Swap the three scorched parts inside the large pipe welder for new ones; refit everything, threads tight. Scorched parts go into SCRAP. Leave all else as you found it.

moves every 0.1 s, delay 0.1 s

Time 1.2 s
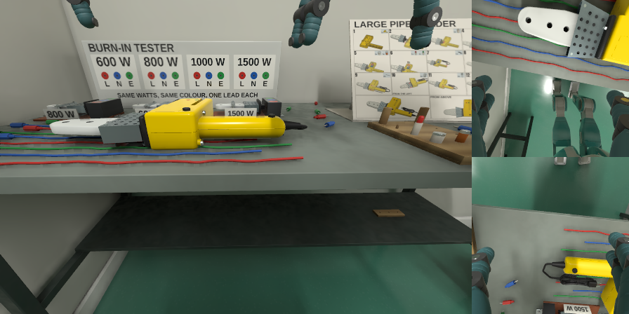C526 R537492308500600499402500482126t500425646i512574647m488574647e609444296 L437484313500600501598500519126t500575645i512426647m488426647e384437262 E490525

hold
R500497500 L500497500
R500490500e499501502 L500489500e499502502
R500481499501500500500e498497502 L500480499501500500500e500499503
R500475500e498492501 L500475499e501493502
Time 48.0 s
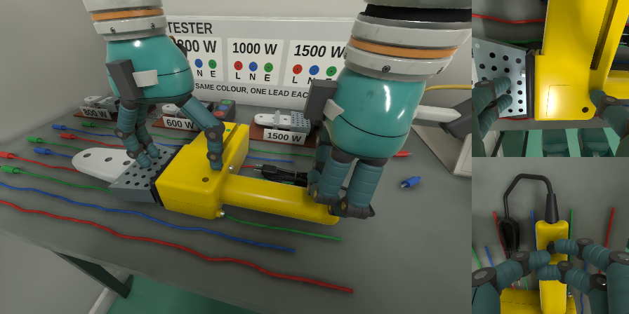C540 R527546288501600505479505402000t500491633i512513636m488492625e596471265 L478541302507600500597493477091t500555645i512447647m488447647e401476297 E514540

R501495501t500514491i500478484m500500501
R501496501t500513491 Lt500492502
R500498501t500512491i500479485m500500501
Ri500480486m500501501
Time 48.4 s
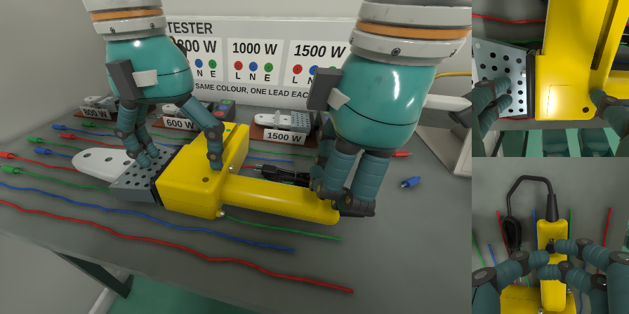C540 R527544288501600505479505402000t500490634i512512635m488493625e597470265 L478541302507600500597493477091t500555645i512447647m488447647e401476297 E514540

R500500501t500512491
Rm500501502
Rt500512492
Ri500481487
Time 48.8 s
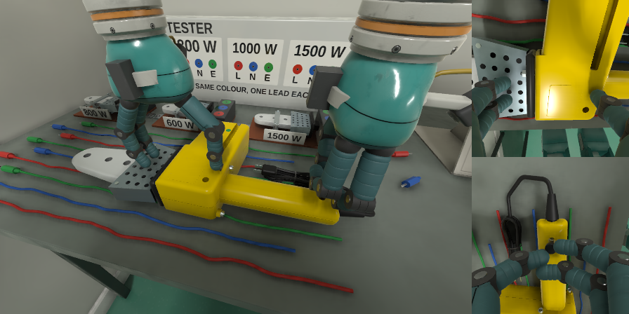C540 R527544288501600505479505402000t500490634i512511635m488493625e597470265 L478541302507600500597493477091t500555645i512447647m488447647e401476297 E514540

R507497504m500502502
R519489510
R531486517t500513490i500482489
R540487522 Lt500491503
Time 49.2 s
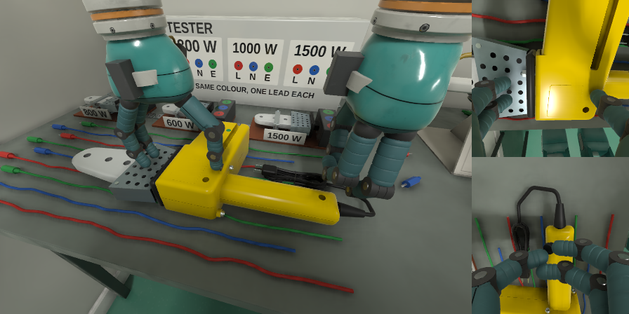C540 R535540292501600505479505402000t500489636i512507630m488493626e602467262 L479541302507600500597493477091t500555645i512447647m488447647e401476297 E514540

R544496524i500487494e522490483
R544507524i500499504m500501502
R539522522t500502496i500508507m500510505
R532536518
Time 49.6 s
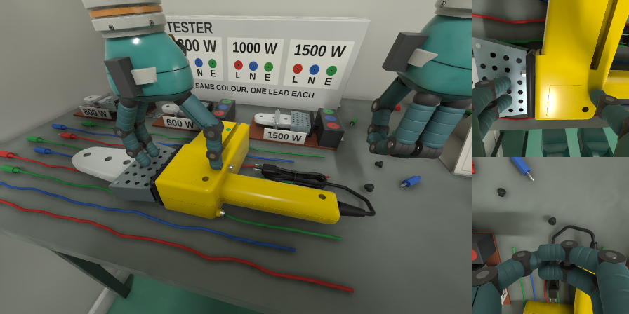C540 R553542302500600505479505402000t500492633i512496625m488495626e610466255 L478541302508600500597493477091t500555646i512447647m488447647e400476297 E514540

R523540513m500509505 Lt500491501
R517533510 Lt500492501
R511521506
R504509503 Lt500492501
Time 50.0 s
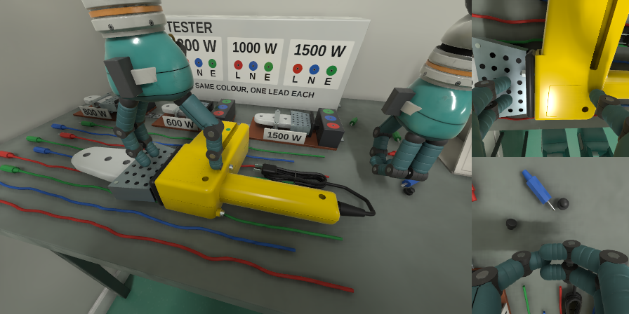C540 R561556306501600504479504402000t500493633i512498625m488497625e611473253 L479541302508600500597493477090t500555646i512447647m488447647e400476297 E514540

hold
hold
R500501500
hold
